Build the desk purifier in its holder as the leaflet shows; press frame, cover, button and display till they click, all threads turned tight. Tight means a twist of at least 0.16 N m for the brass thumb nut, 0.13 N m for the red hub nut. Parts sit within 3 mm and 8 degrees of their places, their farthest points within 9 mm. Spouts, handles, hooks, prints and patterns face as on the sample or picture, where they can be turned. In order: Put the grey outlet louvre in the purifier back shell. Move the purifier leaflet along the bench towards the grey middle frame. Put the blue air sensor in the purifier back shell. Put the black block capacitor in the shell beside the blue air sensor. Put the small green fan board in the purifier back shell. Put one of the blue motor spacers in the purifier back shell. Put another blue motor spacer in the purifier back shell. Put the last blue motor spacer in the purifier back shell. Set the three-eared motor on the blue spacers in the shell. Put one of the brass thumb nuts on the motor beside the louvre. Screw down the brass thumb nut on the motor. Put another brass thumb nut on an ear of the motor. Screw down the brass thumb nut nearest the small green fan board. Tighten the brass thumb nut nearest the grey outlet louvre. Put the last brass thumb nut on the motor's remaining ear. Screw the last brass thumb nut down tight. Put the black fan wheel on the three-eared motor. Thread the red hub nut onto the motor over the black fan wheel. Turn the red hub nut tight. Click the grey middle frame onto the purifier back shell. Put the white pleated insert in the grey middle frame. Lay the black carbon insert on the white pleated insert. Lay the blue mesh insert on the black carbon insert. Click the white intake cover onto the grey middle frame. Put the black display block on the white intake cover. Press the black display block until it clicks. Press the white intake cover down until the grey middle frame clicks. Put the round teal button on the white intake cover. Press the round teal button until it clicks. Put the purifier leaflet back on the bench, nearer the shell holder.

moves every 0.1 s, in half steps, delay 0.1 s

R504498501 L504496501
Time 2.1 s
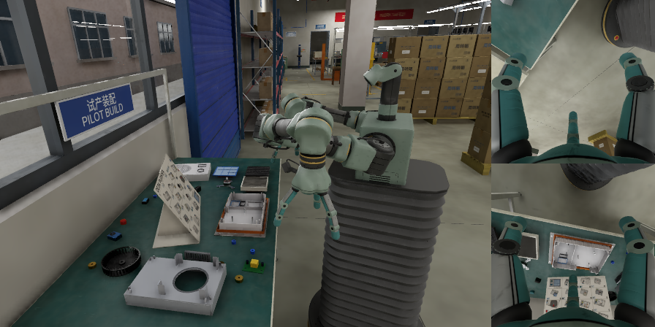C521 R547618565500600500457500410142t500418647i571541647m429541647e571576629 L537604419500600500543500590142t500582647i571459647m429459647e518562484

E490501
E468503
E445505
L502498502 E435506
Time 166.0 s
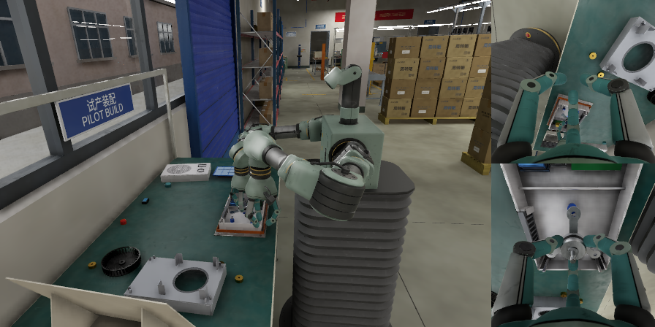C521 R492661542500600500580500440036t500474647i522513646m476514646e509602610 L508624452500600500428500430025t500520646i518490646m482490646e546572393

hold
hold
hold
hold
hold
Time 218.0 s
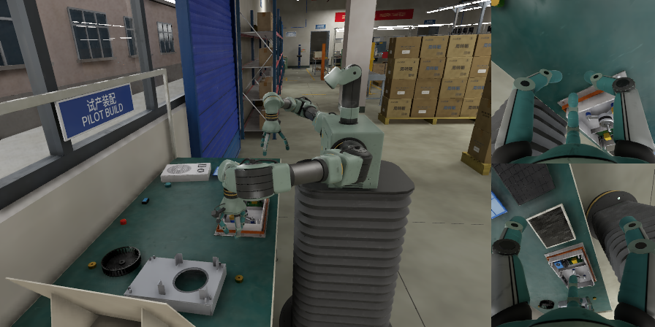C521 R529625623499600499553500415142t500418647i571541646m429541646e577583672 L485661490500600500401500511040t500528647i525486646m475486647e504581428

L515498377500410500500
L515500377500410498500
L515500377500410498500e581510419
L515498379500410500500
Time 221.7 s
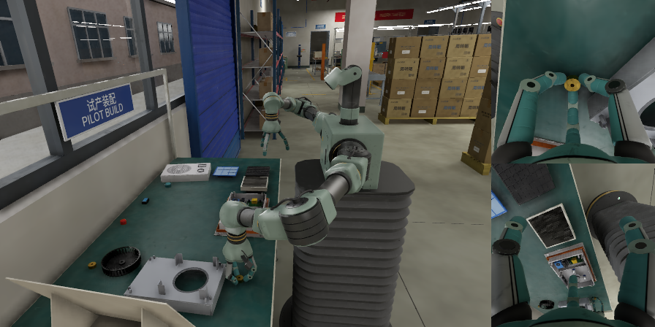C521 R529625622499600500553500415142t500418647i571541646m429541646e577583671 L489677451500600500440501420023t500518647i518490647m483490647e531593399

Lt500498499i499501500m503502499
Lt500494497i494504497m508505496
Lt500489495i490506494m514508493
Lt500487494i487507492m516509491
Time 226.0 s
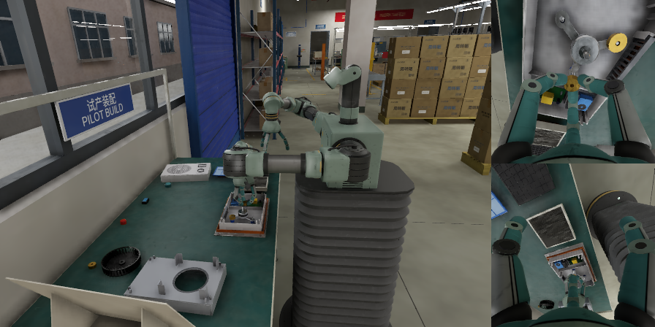C521 R529625623499600500553500415142t500418647i571541646m429541646e577583671 L493664554500600500426500433019t500517646i516491646m485491647e491590485

hold
hold
L503496496
hold
hold
L501496496
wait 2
L502500498
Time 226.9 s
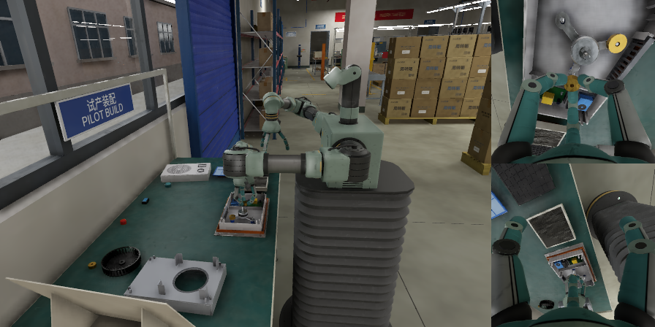C521 R529625623499600500553500415142t500418647i571541646m429541646e577583671 L493663554500600500426500433019t500517646i516491646m485491647e491590485

L502504498
L500510496500500498500
L500512496
L500512496
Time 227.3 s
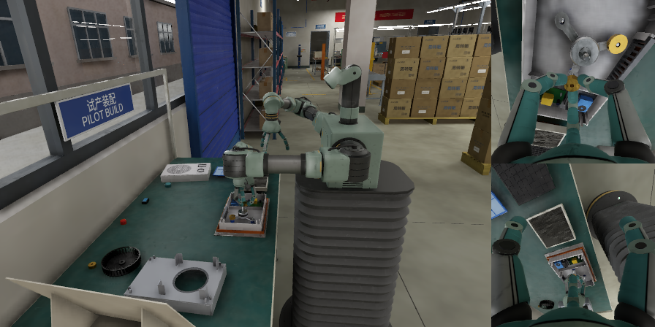C521 R529625623499600500553500415142t500418647i571541646m429541646e577583671 L493665554501600500426500433019t500517646i516491646m485491647e491591485

L502512498
L502512498498500500500
L502512498
L502512498
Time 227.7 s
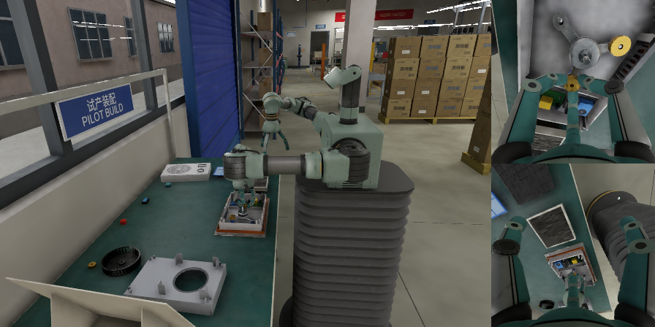C521 R529625623499600500553500415142t500418647i571541646m429541646e577583671 L493667554501600499426500433019t500517646i516491646m485491647e491592485

L502514498500500500500
L502514498
L501514496
hold
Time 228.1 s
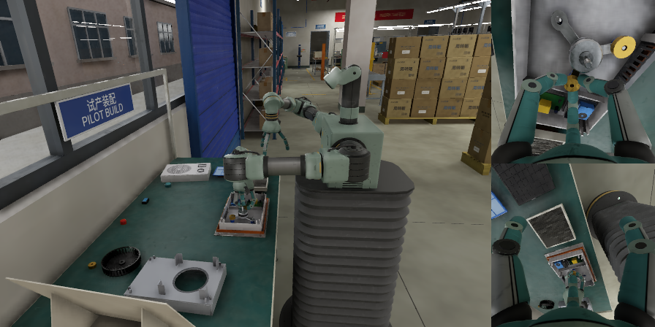C521 R529625623499600500553500415142t500418647i571541646m429541646e577583671 L493670554501600499426500433019t500517646i516491646m485491647e492594486

hold
hold
L504500498502500502500t500487494i484510491m518510490
L504500498502508502500t500479489i475515483m527515482
L504498498502546502500t500475485i470518478m532518476
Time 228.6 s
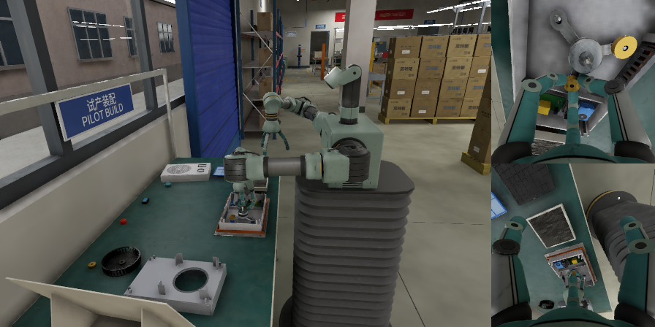C521 R529625623499600500553500415142t500418647i571541646m429541646e577583671 L493670554501600499426500433019t500516646i516491646m485491646e492594486

L504498498500590500500t500475485
L504498498500626500500i470518477
L504498498500634500500t500481490i477514485m525513484
L504498498500602500500t500493497i492505496m510504496
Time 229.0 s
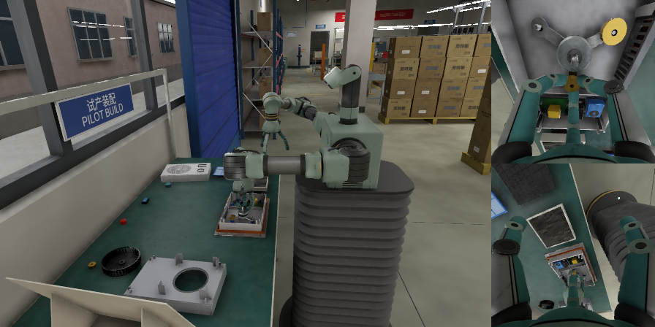C521 R529625623500600500553500415142t500418647i571541646m429541646e577583671 L493670554500600500410500457018t500515646i515490645m485492646e492592486

Lt500501500i501500500m500499500
Lt500502500i502499500m499498500
Lt500503500i503499500m498498500
Lt500503499i504499500m498497499
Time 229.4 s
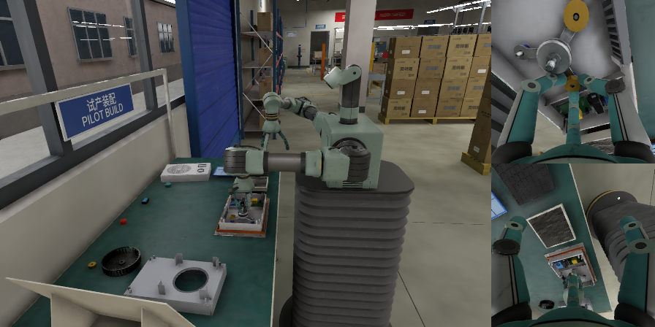C521 R529625623499600500553500415142t500418647i571541646m429541646e577583671 L493670554500600500400500509022t500518647i516489646m482492647e492589487

Lt500507500i507497501m496496500
Li508497501m496496500
Li508497501m497498500
Lt500501500i507498501m499499500
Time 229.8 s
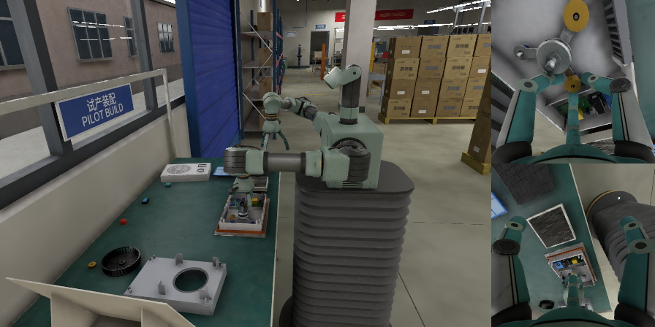C521 R529625623499600500553500415142t500418647i571541646m429541646e577583671 L493670554500600499400500510033t500524646i521487646m479488646e492589487

Li506499501
L502490498
L502482498
L502474498i503501500
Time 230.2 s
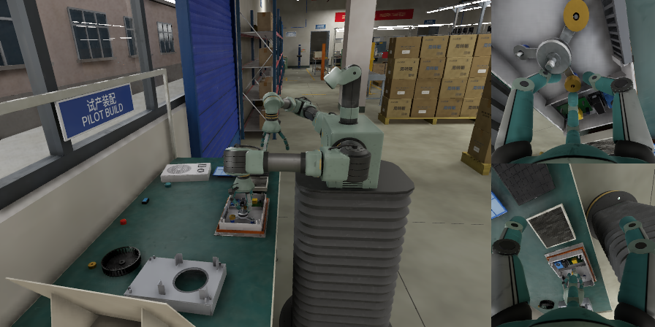C521 R529625623499600500553500415142t500418647i571541646m429541646e577583671 L493670554500600499400500509038t500525646i525484647m478487646e492589487

L501474496502494500500t500496500i498503500m503502500
L502480498502460500500t500488500i490506500m510506500
L502488498500418500500i489506500
L502494498500386500500t500495500i488506500m504503500
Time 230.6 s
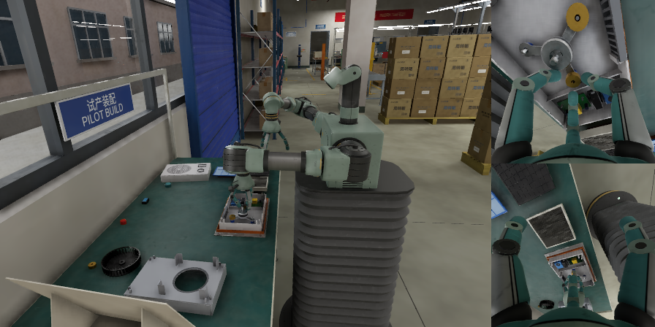C521 R529625623499600500553500415142t500418647i571541646m429541646e577583671 L493667554500600500400500505031t500521647i525487647m481489647e492587486

L502498498500372500500t500498500i494503499m504502500
L502498498500368500500t500499500i495503499m502501500
L502498498500368500500t500494498i494504497m507504497
L502498498500366500500t500499500i498501500m501500500
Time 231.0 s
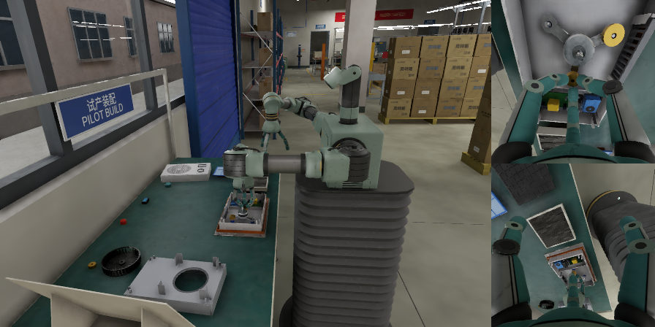C521 R529625623499600500553500415142t500418647i571541646m429541646e577583671 L493666554500600500419500442014t500514647i514492647m487493647e491591485

L502496498500366500500
L502498498500366500500m498499501
L502498498500374500500
L502506498500408500500
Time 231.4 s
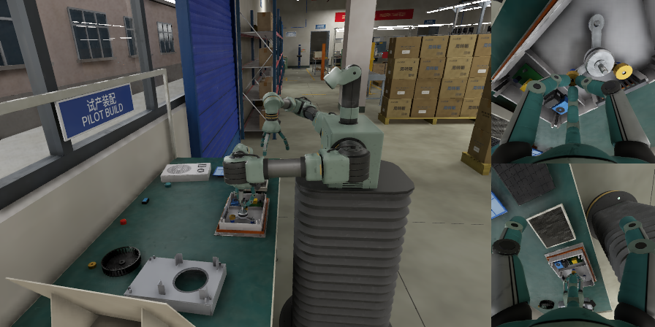C521 R529625623499600500553500415142t500418647i571541646m429541646e577583671 L493666554500600500480500402010t500513646i512493646m489493646e492597484

L502512498500456500500
L502512498500528500500e500496504
L502506498500588500500e499476506
L501506496500628502500
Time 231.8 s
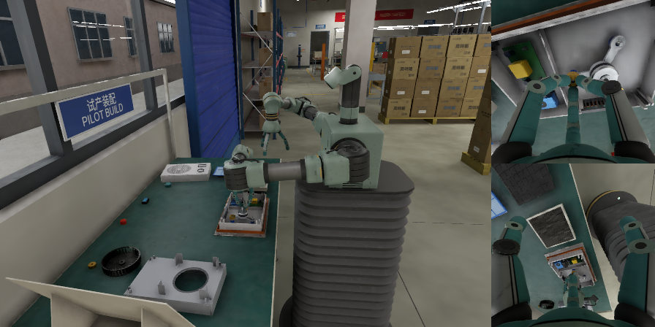C521 R529625623499600500553500415142t500418647i571541646m429541646e577583671 L493667554500600500515500401011t500513647i511494646m488493647e492600484

L501504496500644502500
L501504496500650502500
L500504496500650500500i502500502
L500504496500652500500
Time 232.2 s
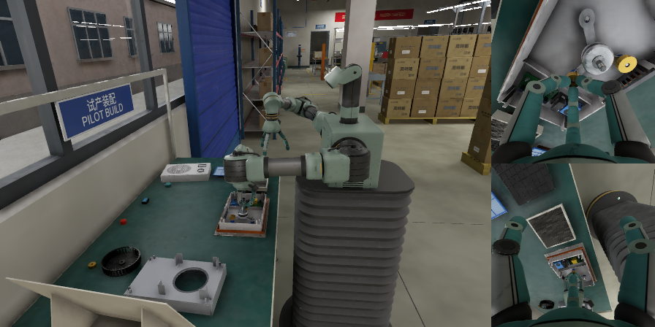C521 R529625623499600500553500415142t500418647i571541646m429541646e577582671 L493667554500600501445500416011t500513646i511493645m488493647e492594485

L500504496500650500500m501500500
L500504496500652502500
L500504496500652502500
L500504498500652502500i503501502
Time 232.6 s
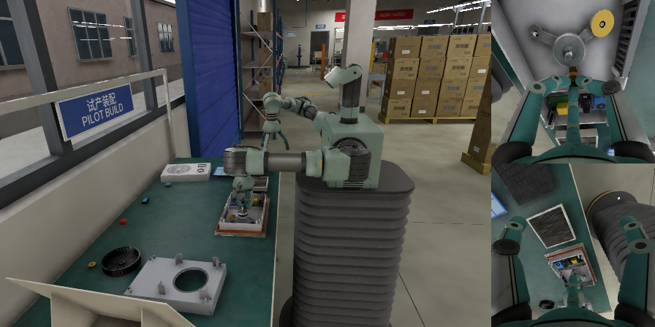C521 R529625622499600500553500415142t500418647i571541646m429541646e577582671 L493667554501600500401501484011t500513647i510493646m488493647e492588486

L502504498500652502500
L502504498500650502500i504501503
L502504498500652500500i505501503
L500506498500652500500m502501499
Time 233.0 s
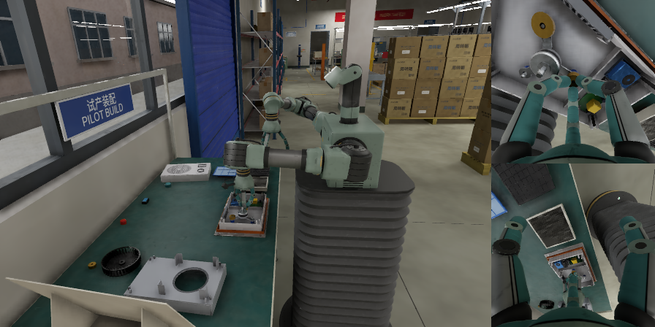C521 R529625622499600500553500415142t500418647i571541646m429541646e577582671 L493667554500600500422500562010t500513647i510493646m488493647e492583488

L500506498500652500500
L502506498502650500500i506500502m501501499
L502506498502652500500i507500503
L502506498502652498500
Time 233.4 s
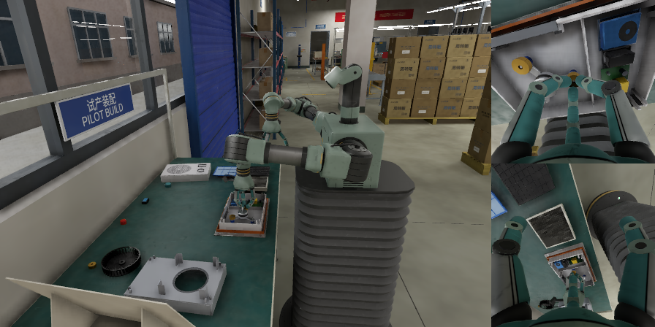C521 R529625622499600500553500415142t500418647i571541646m429541646e577583671 L493667554500600499483500599010t500513647i510494646m488493647e493579490

L502504498500652500500i507499503
L502504498500652500500i508499503m502500499
L504504498500652500500
L504504498500652500500
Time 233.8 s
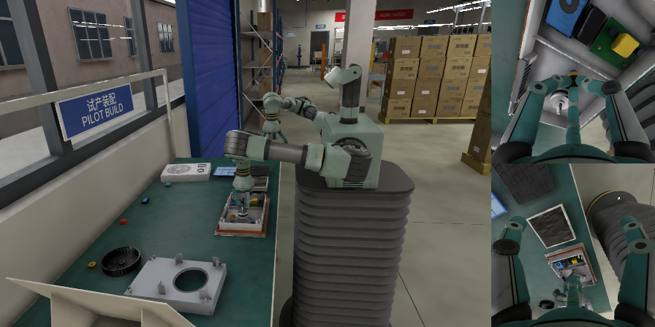C521 R529625622499600500553500415142t500418647i571541646m429541646e577583671 L493667554500600500570500572010t500514647i510494646m488493647e493576491

L504504498500650500500i508498504
L504504498500650500500m500500501
L504504498500650498500i508498504
L504504498498652498500i508497503
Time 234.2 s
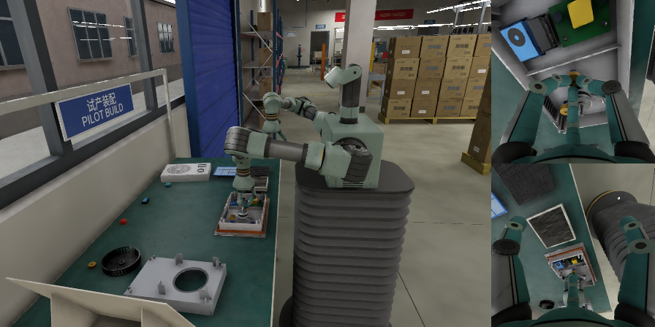C521 R529625623499600500553500415142t500418647i571541646m429541646e577582671 L493667554499600500600501507010t500514647i511494646m489493646e494574492

L504506498498648500500i508497503
L504506498500630500500
L504504498500608500500
L506506497500586500500e511476525
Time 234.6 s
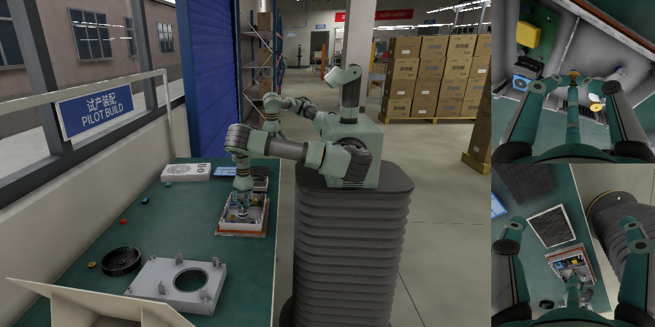C521 R529625623499600500553500415142t500418647i571541646m429541646e577582671 L493667554500600500567501426011t500514647i512494646m488493647e494572493

L503504496498558500500i508497504e519460536
L503504496
hold
hold
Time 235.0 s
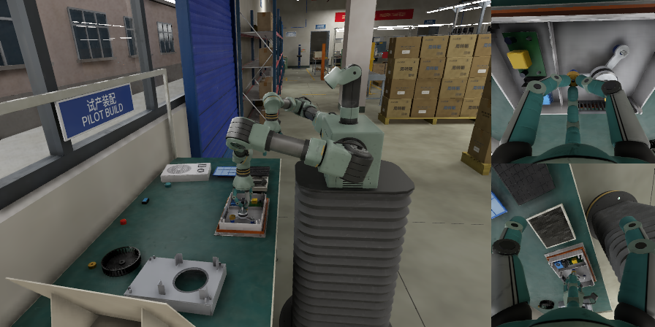C521 R529625623499600500553500415142t500418647i571541646m429541646e577583671 L493667554500600500535500406011t500514647i512493646m488493647e496567496

L503506496500502500500i509497504
hold
hold
L503502496e493518495
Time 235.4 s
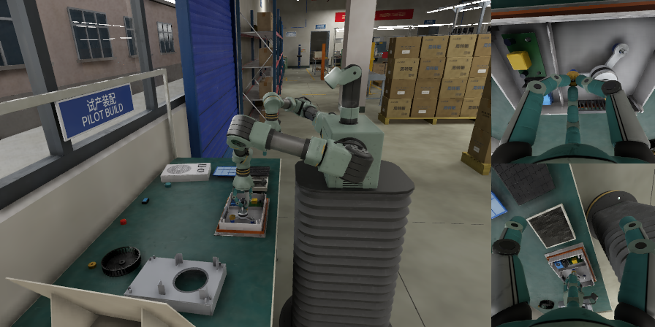C521 R529625622499600500553500415142t500418647i571541646m429541646e576583671 L493667554500600500534500406011t500514647i512493647m488493647e497566497

L503500496498494500500e488532485
L506500497498458498500e486540482
L506500497500416498500
L506500497500382500500
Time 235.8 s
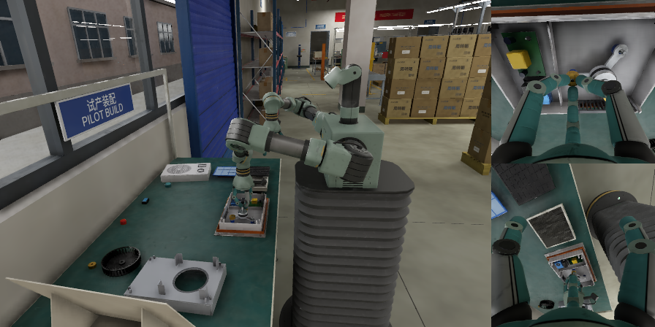C521 R529625623499600500553500415142t500418647i571541646m429541646e577583671 L493667554500600500539500408012t500514647i513493647m488493647e495569495

L504502498500366500500i506497502
L502502498500360500500i505496502
L502502500500360500500
L502500498500360500500i499498500
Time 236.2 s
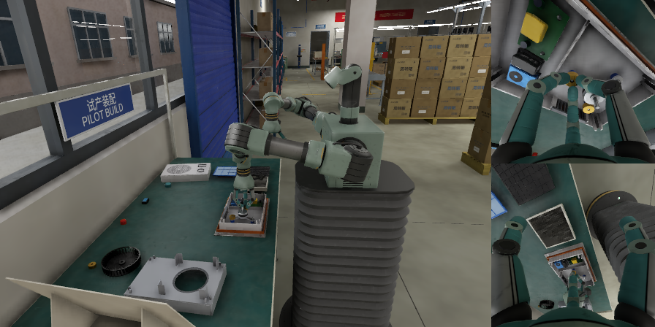C521 R529625623499600500553500415142t500418647i571541646m429541646e577583671 L494667554500600500589500454014t500514647i517493648m489493647e494572493

L504500498498360500500i494501498
L503500496500360500500m498501500
L504500498500360500500i496502498
L504498498500360500500m497502500
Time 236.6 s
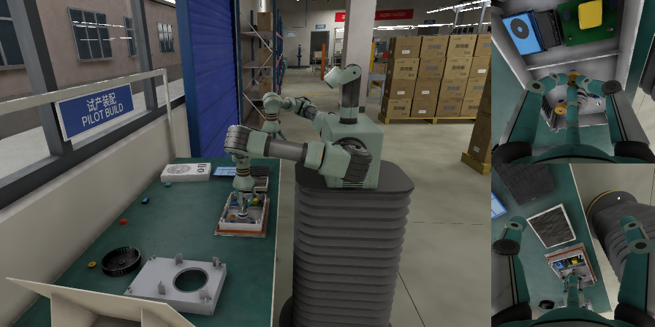C521 R529625623500600500553500415142t500418647i571541646m429541646e577583671 L493667554500600500598500521013t500514647i515491648m490492646e494573492

L504498498500358500500i499501499
L502498498500358500500m496502501
L502498498500360500500
L502498498500360500500
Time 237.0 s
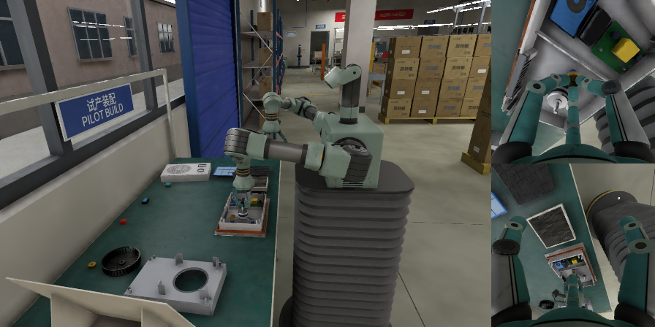C521 R529625623499600500553500415142t500418647i571541646m429541646e577583671 L493667554500600500546500589011t500514647i512493647m488494646e493576491

L502498498500360500500m500499500
L502498498500360502500m502499500
L502498498500360502500i499500500
L504498498498360500500
